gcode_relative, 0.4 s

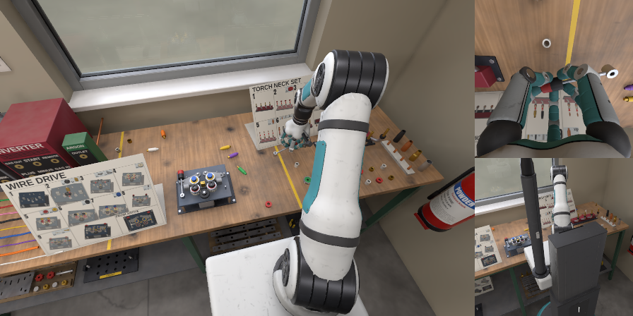R 588 -218 947, 1 0 -100, 79 61 0, 23, tips 0 -16 145, 22 -8 145, 14 20 146, -11 15 146, -26 -9 146. Base. Camera 15 168 1702, 59 -14 -80, -23 -97 0

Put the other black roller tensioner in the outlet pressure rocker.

G91 G1 X-11.2 Y94.6 Z19.2 A0.3 B0.0 C20.0 S8.4
